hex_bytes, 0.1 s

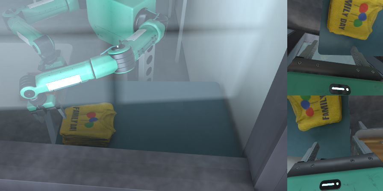R -371 1014 1151, 26 96 -9, -97 26 -5, 95. L -360 1013 910, 25 96 11, 97 -25 5, 94. Base. Camera 1230, 2 69 72, 100 -3 0

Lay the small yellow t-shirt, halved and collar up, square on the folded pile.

7E17DD7A07BE7FE7FA16F8018207A08407FE809188800800800
